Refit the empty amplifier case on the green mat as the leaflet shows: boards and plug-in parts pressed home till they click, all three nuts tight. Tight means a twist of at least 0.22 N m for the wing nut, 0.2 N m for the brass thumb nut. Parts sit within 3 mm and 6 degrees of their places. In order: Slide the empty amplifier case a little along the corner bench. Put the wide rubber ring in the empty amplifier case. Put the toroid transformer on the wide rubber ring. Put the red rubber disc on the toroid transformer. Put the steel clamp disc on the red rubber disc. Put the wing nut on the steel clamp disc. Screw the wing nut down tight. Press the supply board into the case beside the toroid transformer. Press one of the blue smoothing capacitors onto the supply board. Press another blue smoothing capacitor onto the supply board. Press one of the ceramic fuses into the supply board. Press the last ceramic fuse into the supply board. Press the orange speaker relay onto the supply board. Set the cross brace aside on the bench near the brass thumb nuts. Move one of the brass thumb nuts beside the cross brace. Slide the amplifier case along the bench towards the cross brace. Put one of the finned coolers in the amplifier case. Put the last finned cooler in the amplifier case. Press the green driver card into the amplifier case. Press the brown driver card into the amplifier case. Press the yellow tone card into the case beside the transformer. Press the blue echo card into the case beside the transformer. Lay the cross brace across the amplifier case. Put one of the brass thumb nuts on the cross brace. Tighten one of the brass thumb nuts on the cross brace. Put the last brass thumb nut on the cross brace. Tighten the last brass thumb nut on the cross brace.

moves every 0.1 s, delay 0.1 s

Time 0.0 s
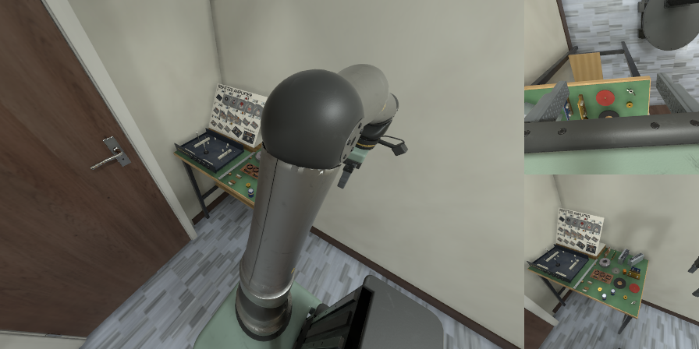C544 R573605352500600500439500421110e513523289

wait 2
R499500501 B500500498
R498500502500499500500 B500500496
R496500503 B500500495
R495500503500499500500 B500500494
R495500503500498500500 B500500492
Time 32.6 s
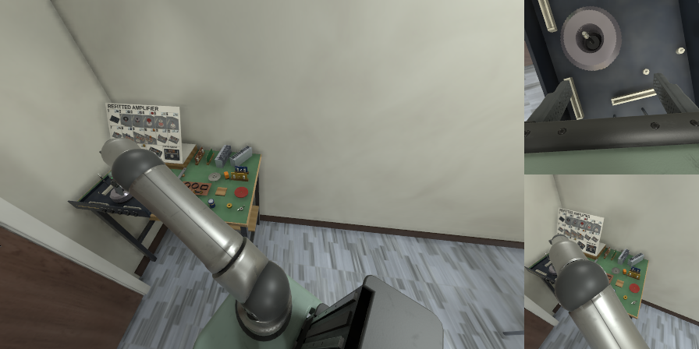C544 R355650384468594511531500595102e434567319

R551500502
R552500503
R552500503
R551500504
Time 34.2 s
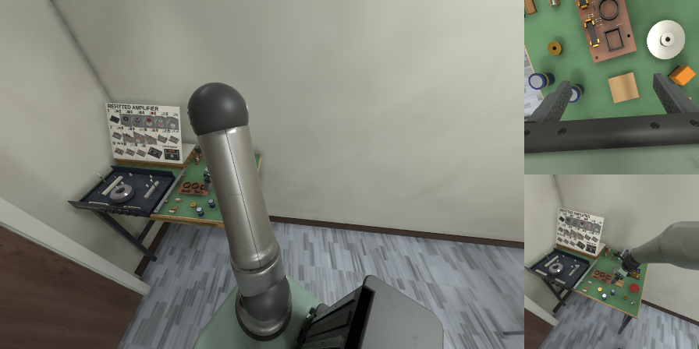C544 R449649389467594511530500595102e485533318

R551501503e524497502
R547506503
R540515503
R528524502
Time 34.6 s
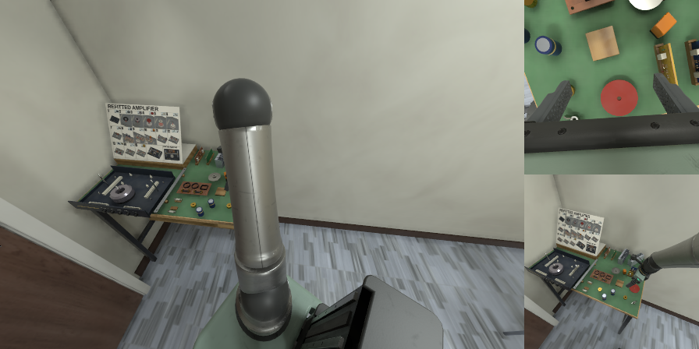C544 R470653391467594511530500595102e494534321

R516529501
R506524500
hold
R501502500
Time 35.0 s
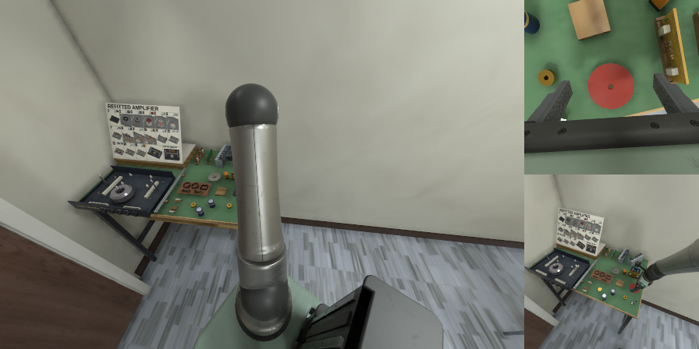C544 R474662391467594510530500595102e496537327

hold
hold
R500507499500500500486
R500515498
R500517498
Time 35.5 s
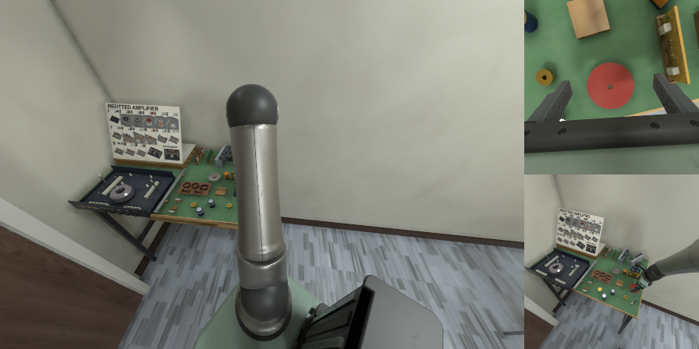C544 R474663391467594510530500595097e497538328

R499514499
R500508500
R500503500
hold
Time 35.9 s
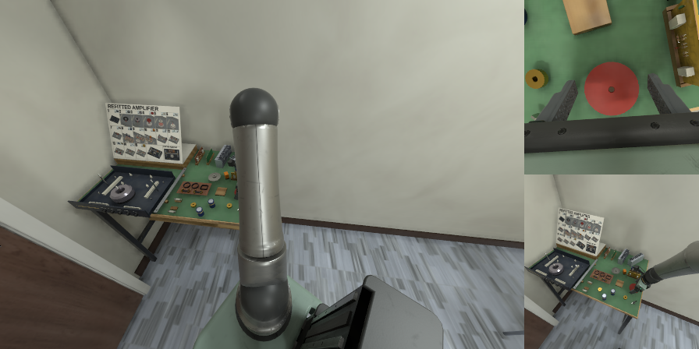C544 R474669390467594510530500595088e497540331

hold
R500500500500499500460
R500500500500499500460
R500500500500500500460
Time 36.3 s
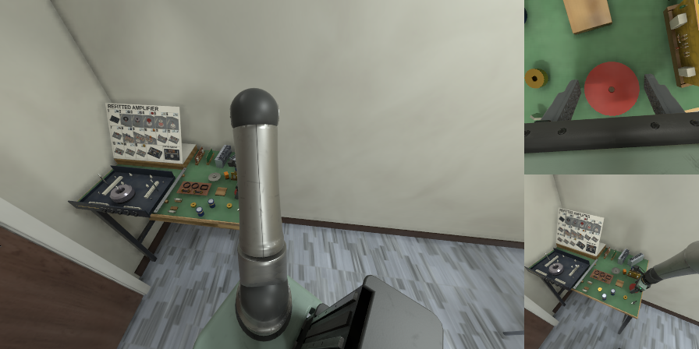C544 R474669390467594510529500596067e497541331

R500500500500500500490
R500497500500500500490
R500486500500500500490
R500473500
R500466500
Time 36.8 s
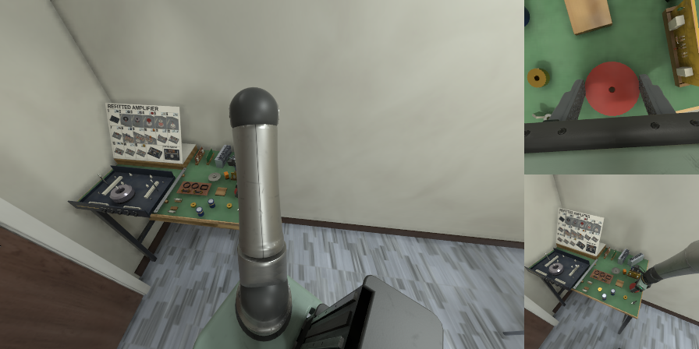C544 R474667390467594510530500596066e497539329

R497465500
R490465500
R481467499
R468475498
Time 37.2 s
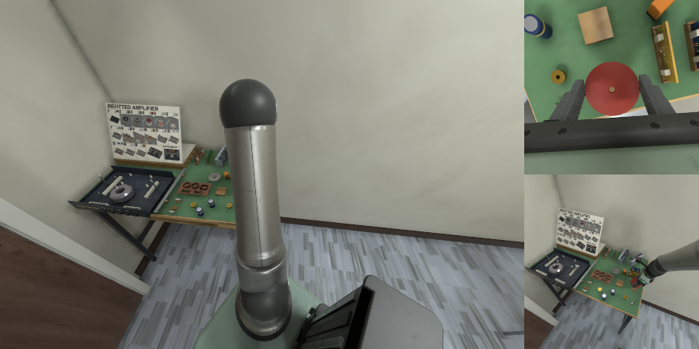C544 R472651390467594510530500596066e495533319

R457484498
R450492497
R447498497500501501500
R446500497
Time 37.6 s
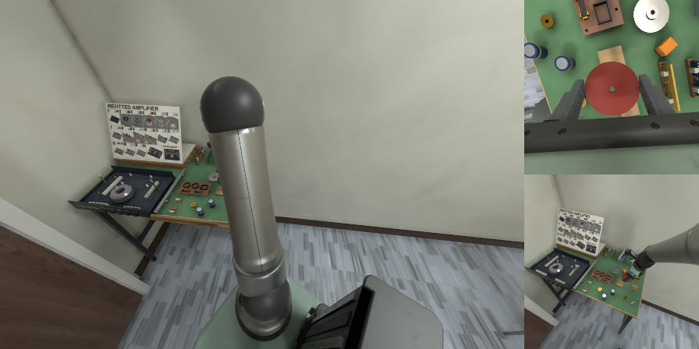C544 R451643389467594510530500595066e486532315

R445500497
R445500496
R445500497
R446500497e477510505
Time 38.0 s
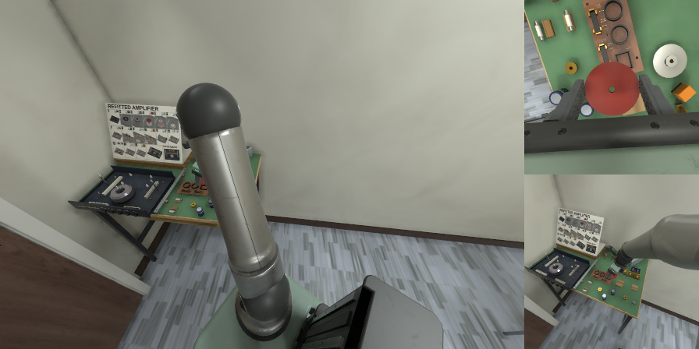C544 R430643388467594510530500595066e478534315

R446500497
R446500497
R445500497
R446500497
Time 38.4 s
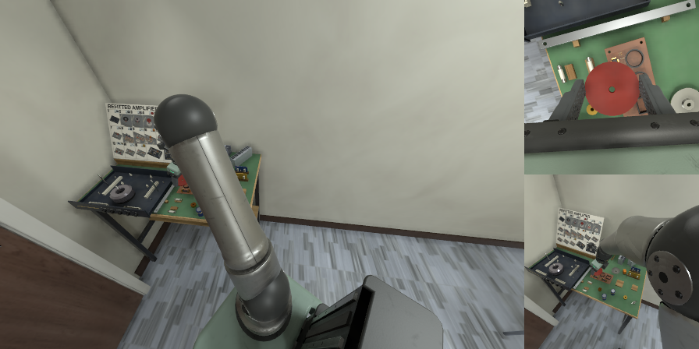C544 R406643387467594510530500595066e467539317

R447500497
R445500497
R445500497
R446500497
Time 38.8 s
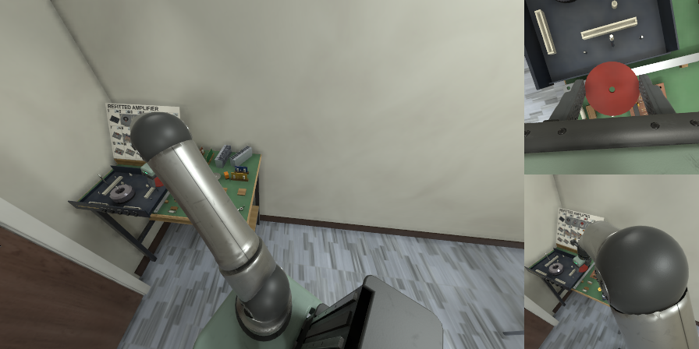C544 R379643385467594510530500595066e450550318

R446500496
R446500497500501500500
R447500497
R447500498
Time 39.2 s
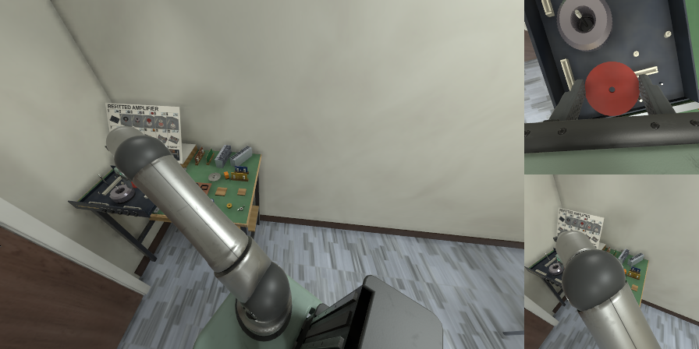C544 R355643384468594510531500595066e435565319

R449500498
R459505498
R472509498
R485507500
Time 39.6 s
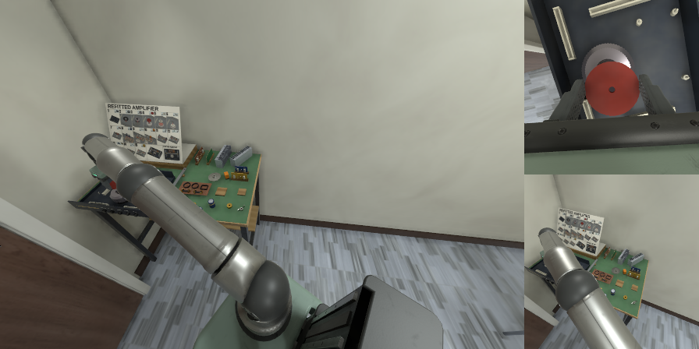C544 R337645383468594510531500595066e427582322

hold
hold
hold
R500504500500500501500
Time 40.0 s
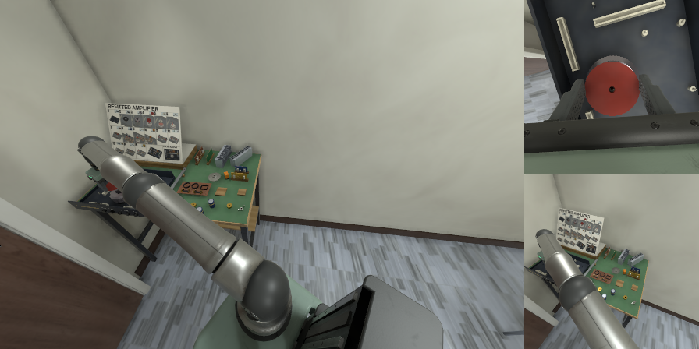C544 R333646383467594511531500595066e425589323

R500507500
R500508500
R500508500
hold
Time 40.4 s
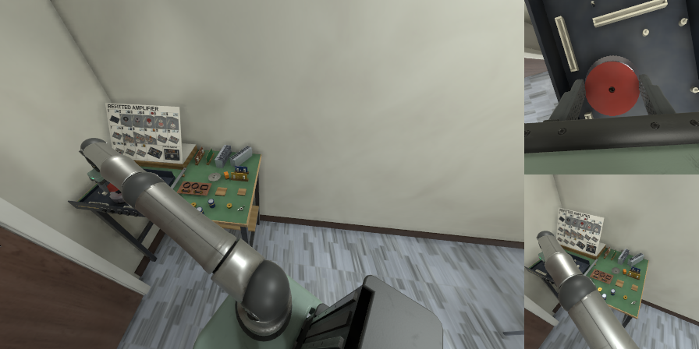C544 R333649383467594511531500595066e425588323

hold
hold
R500509500
R500517500
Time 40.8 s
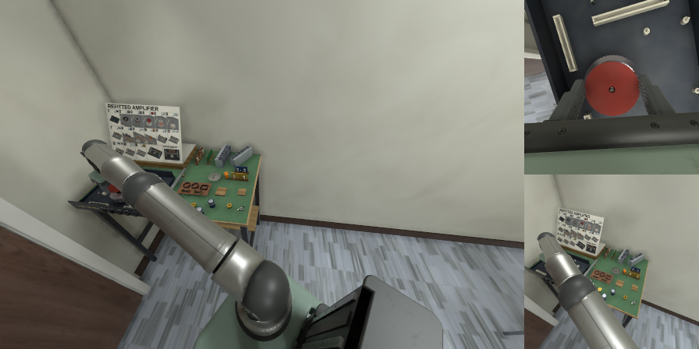C544 R333650383467594511531500595066e425588323

R500516500
R500509500
R500504500
R500502500
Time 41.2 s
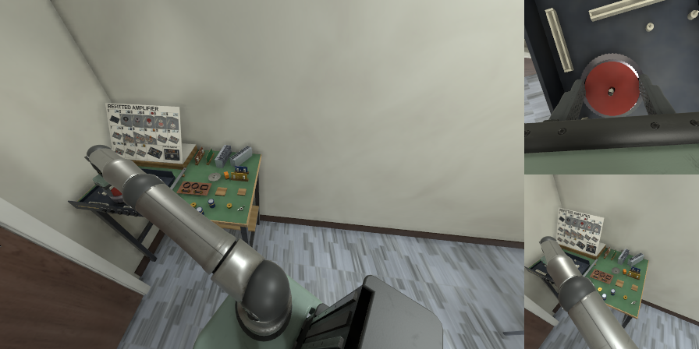C544 R333656383467594510531500595066e424590323

hold
hold
R500501500500500500514
hold
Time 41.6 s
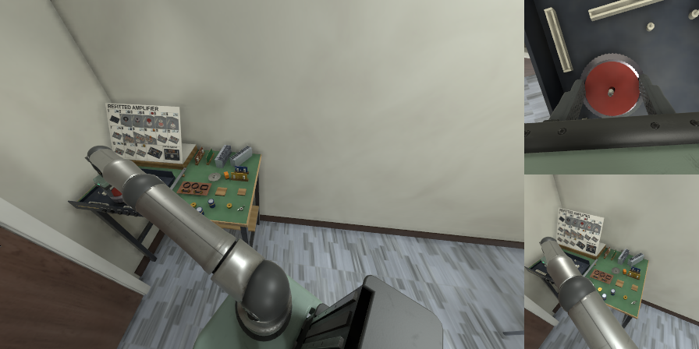C544 R333656383467594511531500595066e424590323

hold
R500500501
R500490500
R500475500
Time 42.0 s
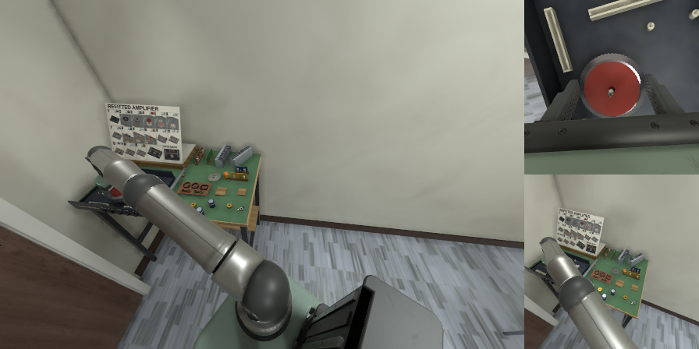C544 R333656383467594510531501595080e424590323

R505467502
R515470505
R528479510
R540490514500500499500
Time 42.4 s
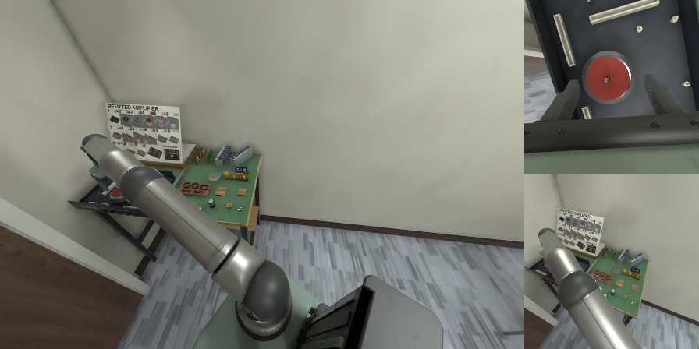C544 R340643386466594511531500595080e429578322

R546498516
R548500516
R549500516e528471507
R549500517
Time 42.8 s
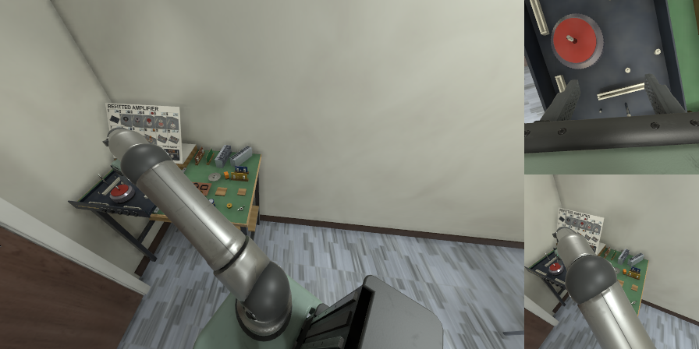C544 R358642392467594511531500595080e437566322

R549500517500499499500
R548500517
R548500517499500499500
R549500517
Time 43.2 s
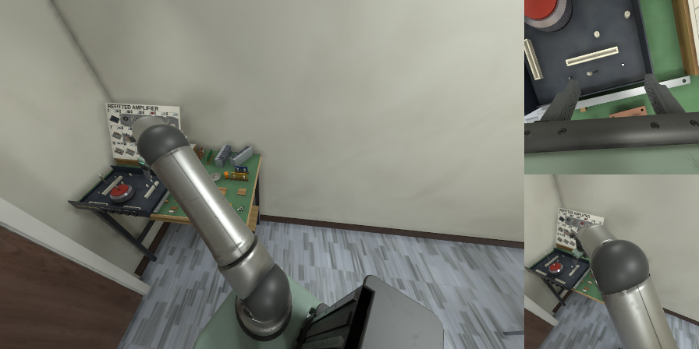C544 R379642399467594511530500595080e449556325

R548500517500500499500
R548500517
R548500517499500499500
R548500517499500499500
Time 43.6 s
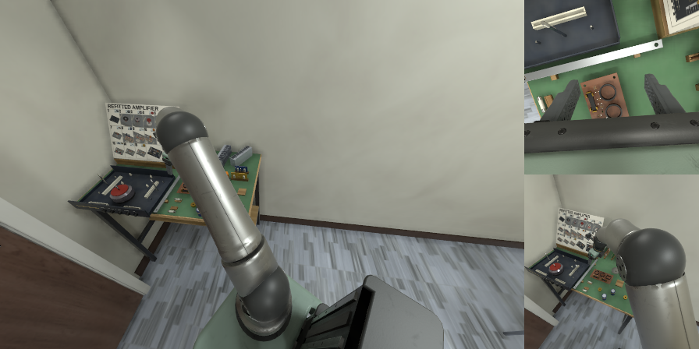C544 R401642406468594510530500595080e460550328

R548501517
R548500516500500499500
R546504516
R542513514
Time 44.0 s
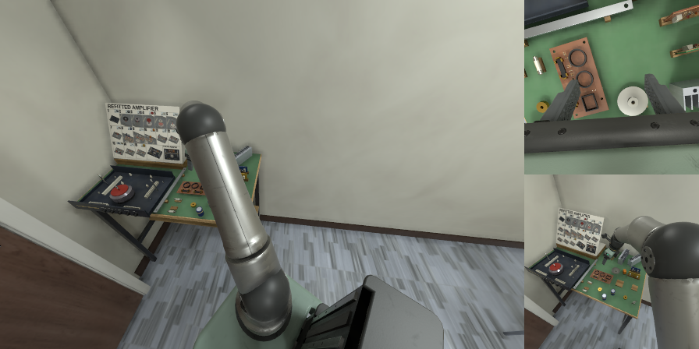C544 R422642413469595510530500595080e469548331

R533522512500499499500
R522529508
R511533504e506512515
R505532502
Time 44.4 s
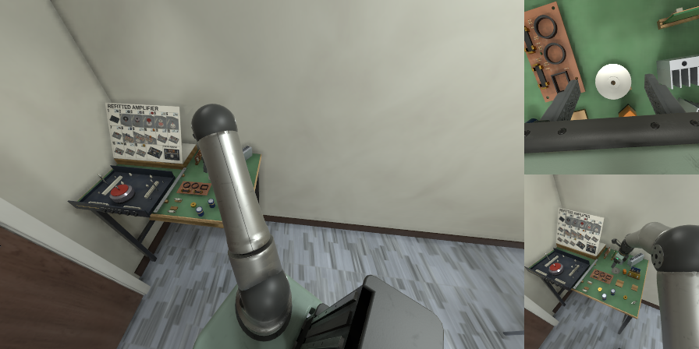C544 R435653418470595509529500596080e475550337

R502523501
R500511499
hold
hold
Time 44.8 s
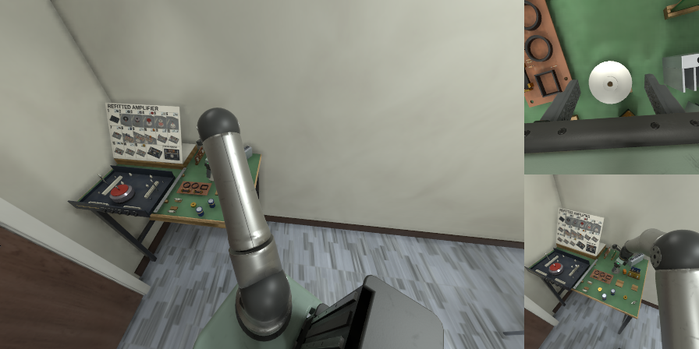C544 R436661418470595509529500596080e476554341

hold
R500507499500501500460
R501515498
R500517498499500500500
R500514499
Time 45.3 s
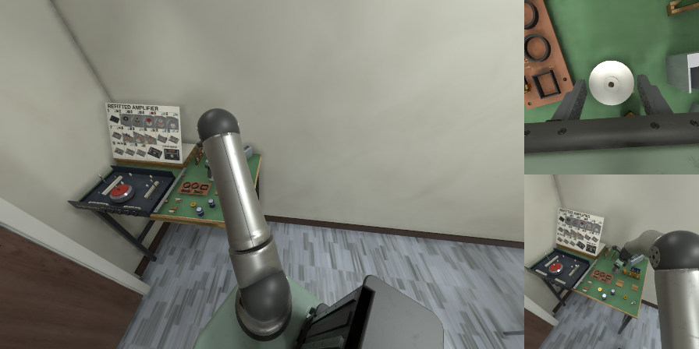C544 R436664417470595510530500595047e475555342

R500508500
hold
hold
hold
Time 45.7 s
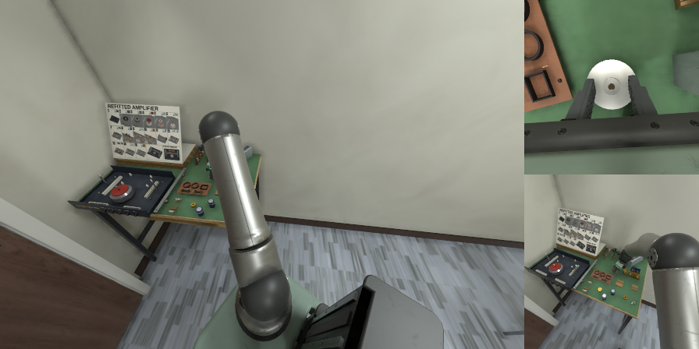C544 R436668417470595509530501595040e475557343

R500500500500500500460
hold
hold
hold
R500493500
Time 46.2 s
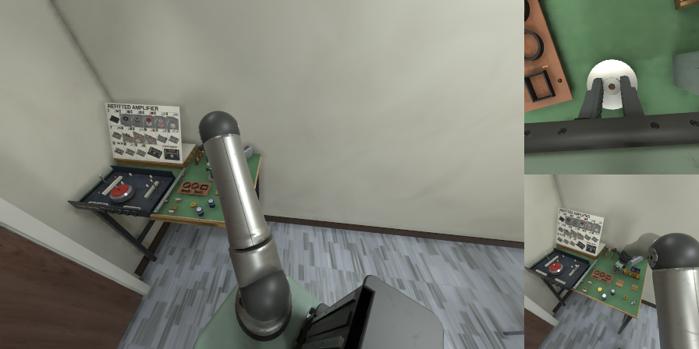C544 R436668417470595509530501595021e475557343

R500480500
R499470500
R499467500
R496467499
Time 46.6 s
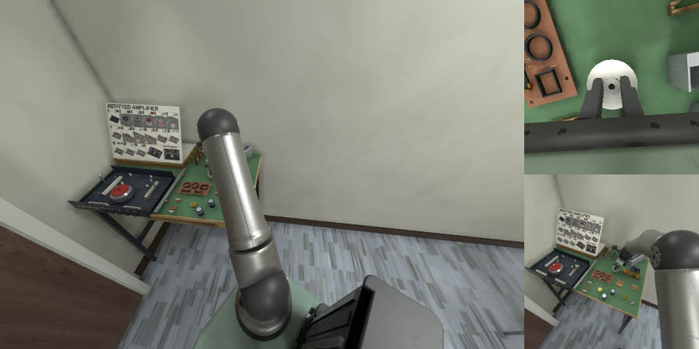C544 R436660417470595509530500595021e475554341

R491466497
R482469493
R470476489
R461485487
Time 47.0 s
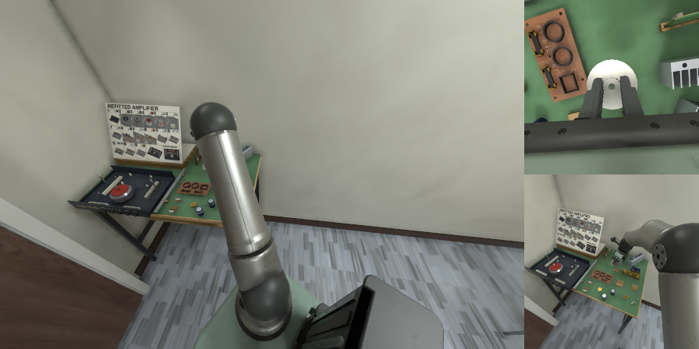C544 R430645415470595509530500595021e473547333

R455494484
R452498483
R451500483
R451500484
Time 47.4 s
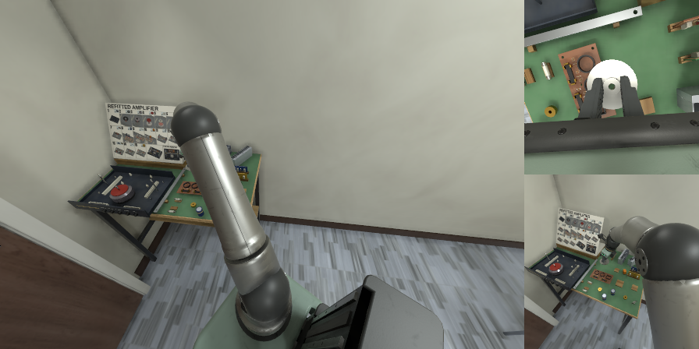C544 R412642409470595509530501595021e465548330

R452500483
R452500483
R452500483
R452500483
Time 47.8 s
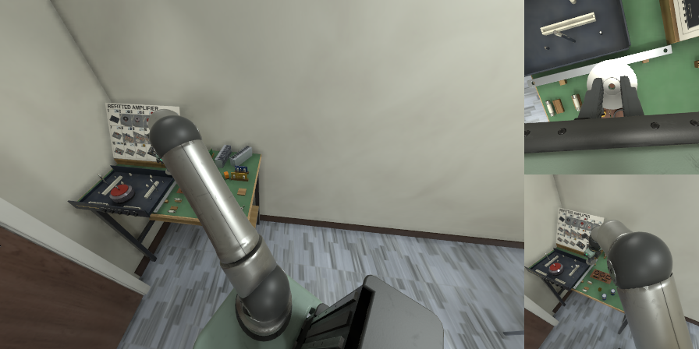C544 R391642402470595509530501595021e455553327

R452499483501501500500
R452500484
R451500483
R452500483
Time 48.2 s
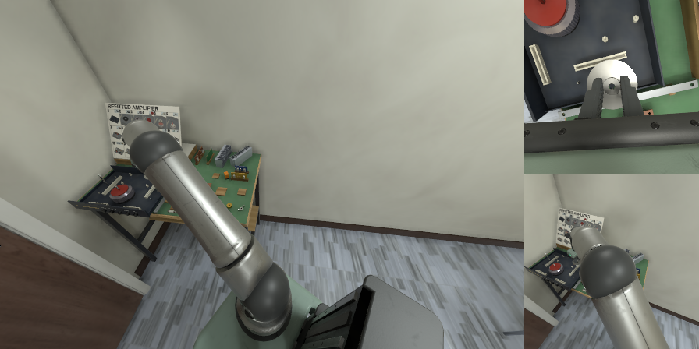C544 R369642395471595510531500595021e443560324

R452500483500500501500
R452500484
R452500484
R459503486
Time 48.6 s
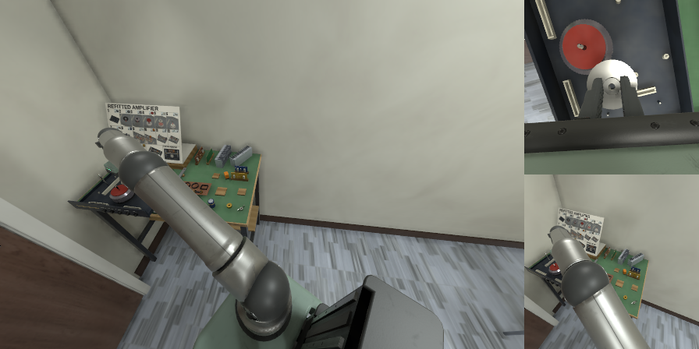C544 R345642386470595510531500595021e429578322

R471508490
R483509495
R493505498
hold
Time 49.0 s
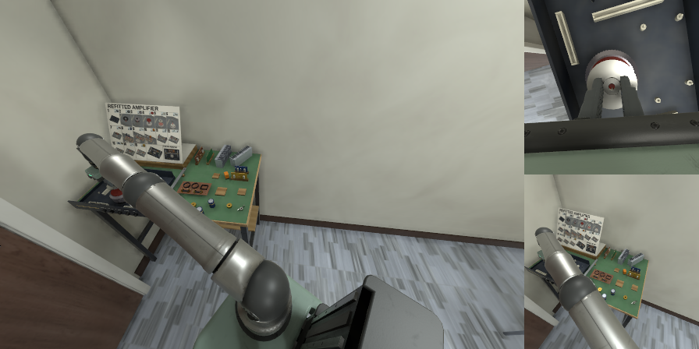C544 R334645383470595510531500595021e425590323

hold
hold
R500503500
R500507500
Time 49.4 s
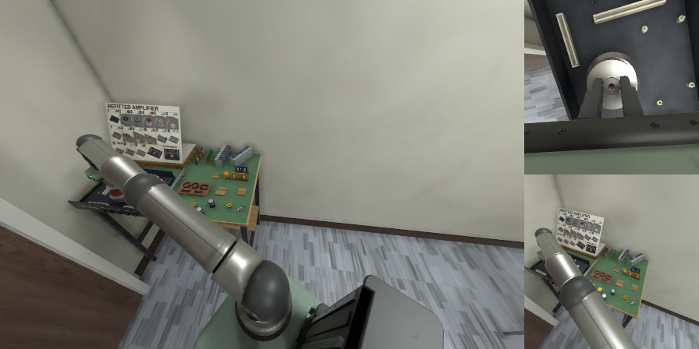C544 R334645383470595510531500595021e425590323

R500508500
R500506500
R500503500
hold
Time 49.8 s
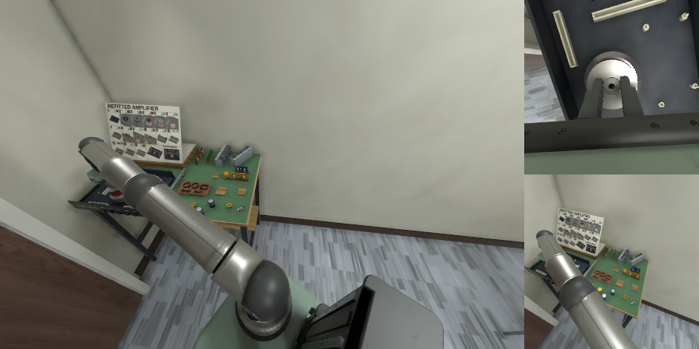C544 R334648383470595510531500595021e424590323

hold
hold
R500507500
R500513500
R500513500
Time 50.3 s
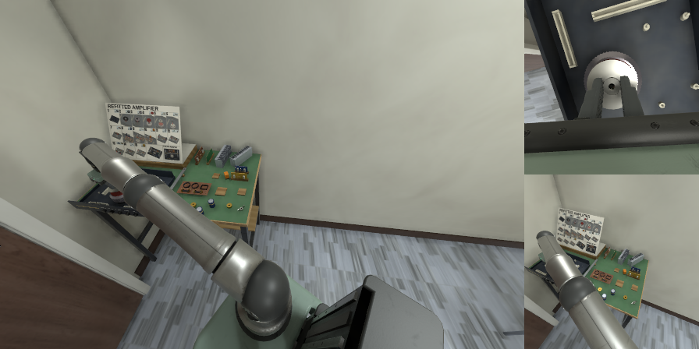C544 R334651383470595510531500595021e424591323

R500509500
R500505500
hold
hold
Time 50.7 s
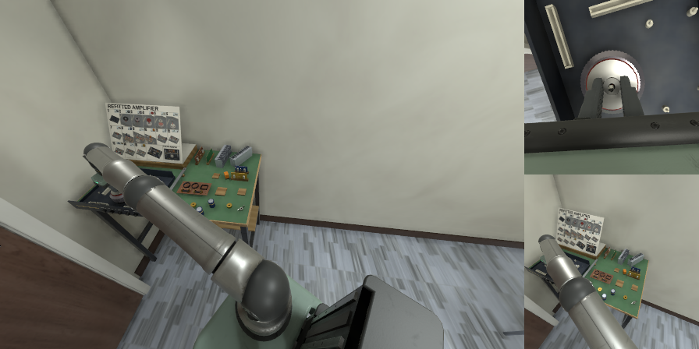C544 R334654383470595510531500595021e424592323

R500500500500500500514
R500500500500500500512
hold
hold
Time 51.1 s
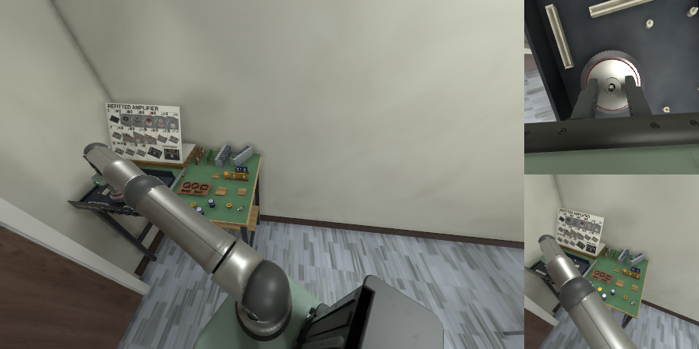C544 R334654383470595510531500595033e424592323

R505495500
R513484498500498500500
R526481497500494500500
R539490496500492500500e526445497
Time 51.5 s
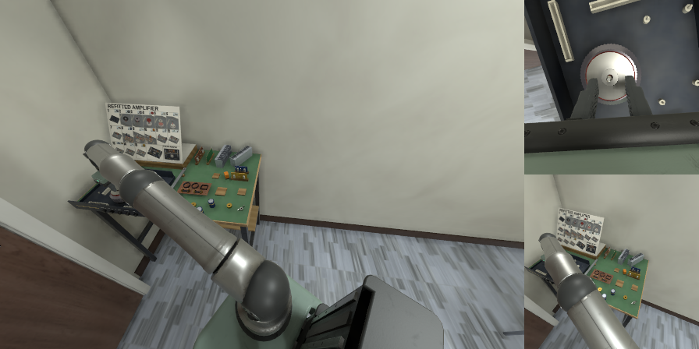C544 R338650382470595509529500596033e426585322

R547498495500490500500e532447499
R551500493500489501500
R553501492499489500500
R554500493499489500500
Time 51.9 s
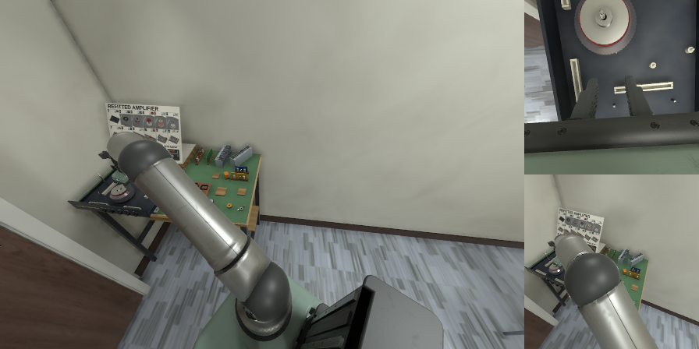C544 R362649379467594504512500599033e442558321

R554500494500489500500
R555500494500489500500
R554501494499489500500
R554500494499489500500
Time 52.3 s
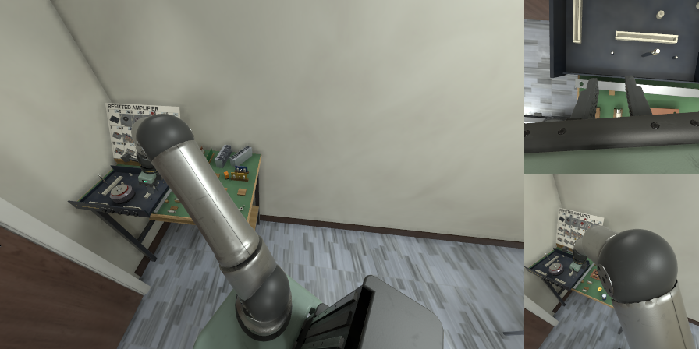C544 R383649377466594499497500600033e455548321

R553500494499489500500
R553500494499489500500
R554500494499489500500
R554500494499489500500
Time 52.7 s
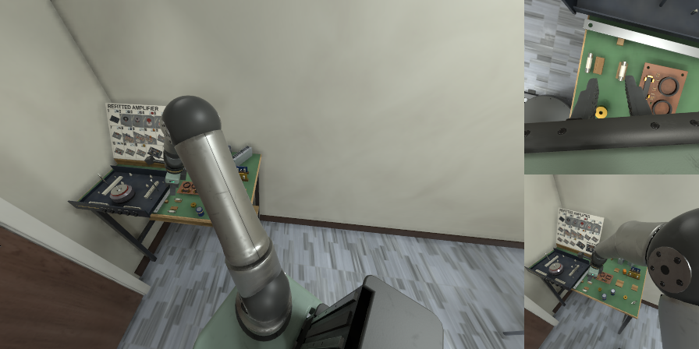C544 R406649374466594493480500598033e469540321

R554500494499489501500
R553500494500489501500
R554500494500489500500
R553501494499489500500e526494497
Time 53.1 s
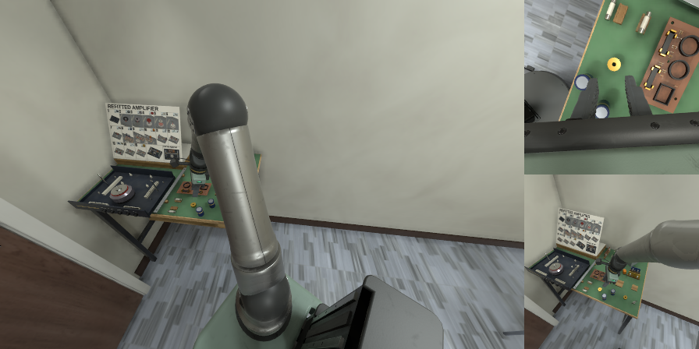C544 R430648371466593488464499593033e482535319

R554500495499489500500e525495498
R554500494499489500500
R553500493499489500500
R553502494499489500500
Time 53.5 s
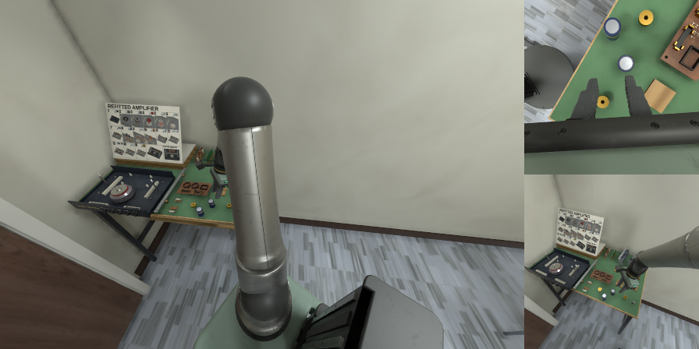C544 R454649368468593481449500586033e493532317

R550507495500490500500
R542517495500491500500
R531526497499493500500
R517531499
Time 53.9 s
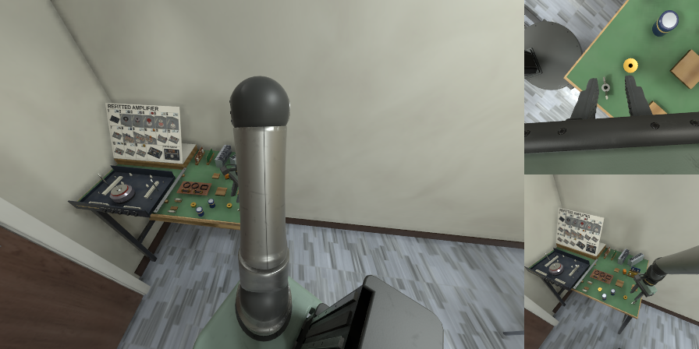C544 R476655365471593476436500577033e501533320

R506527499500499500500
R502515499
hold
hold
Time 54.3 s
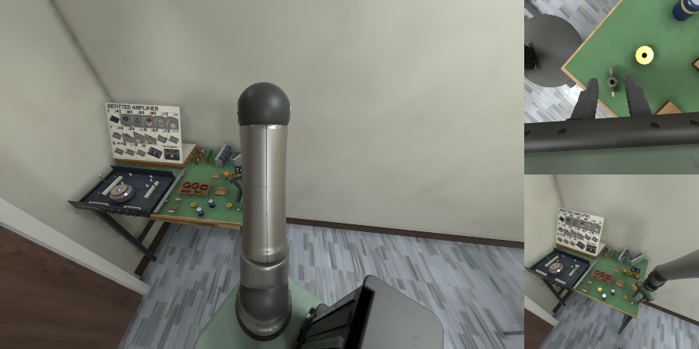C544 R477663365471593476435500576033e502536325

hold
hold
R498507499
R498515498
R498518499
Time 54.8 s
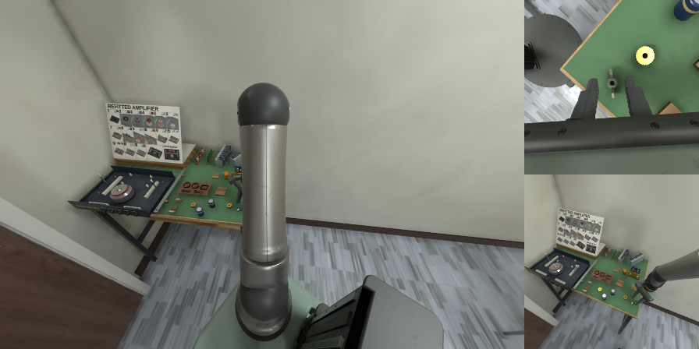C544 R477666364471593476435500576033e502537327

R499515500
R500509500
hold
hold
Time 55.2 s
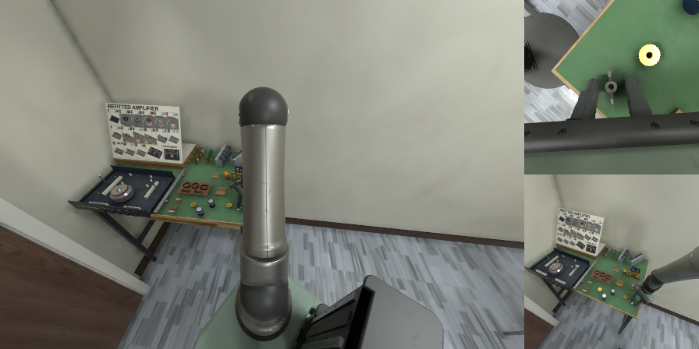C544 R477670364471593475435500576033e501540330

hold
R500500500500500500467
hold
hold
hold
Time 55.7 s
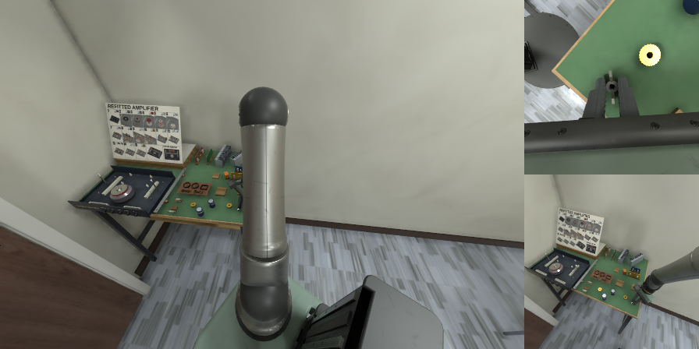C544 R477670364471593476435500576014e502540330

R500492500
R500479500
R499469500
R498466500
